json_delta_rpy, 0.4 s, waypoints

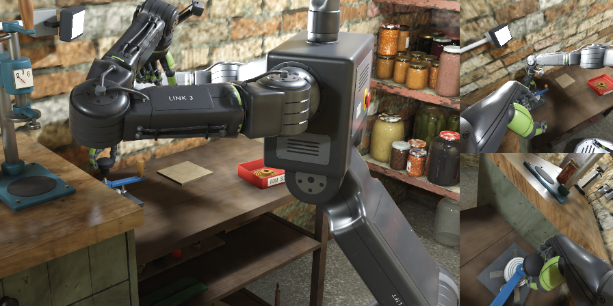R 628 -79 135, 0 0 -100, 26 96 0, 30, tips 15 16 124, 16 76 125, 6 45 62, -10 43 56, -22 42 51. L 367 35 403, -15 -28 -95, -86 52 -1, 25, tips 15 -19 124, 15 -75 125, 6 -44 74, -10 -40 66, -21 -39 60. Base. Camera -222 1167 750, 33 -87 -37, -93 -36 1

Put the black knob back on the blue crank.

{"right": {"position": {"x": 1.3, "y": -1.0, "z": -8.2}, "grip": 0.15, "thumb": {"thumb_x": 1.9, "thumb_y": 26.7, "thumb_z": -6.0}, "index": {"index_x": 2.5, "index_y": -26.1, "index_z": -7.0}, "middle": {"middle_x": 0.0, "middle_y": -0.4, "middle_z": 0.4}, "ring": {"ring_x": -0.3, "ring_y": -0.6, "ring_z": 0.3}, "little": {"little_x": 0.4, "little_y": 0.0, "little_z": -0.1}}, "left": {"position": {"x": -0.1, "y": 0.2, "z": 0.1}, "grip": 0.27, "thumb": {"thumb_x": 0.1, "thumb_y": -0.1, "thumb_z": 0.0}, "index": {"index_x": -0.1, "index_y": 0.1, "index_z": 0.0}, "middle": {"middle_x": -0.8, "middle_y": 0.0, "middle_z": -0.1}, "ring": {"ring_x": -0.1, "ring_y": 0.1, "ring_z": -0.2}, "little": {"little_x": 0.3, "little_y": -0.1, "little_z": 0.1}}}
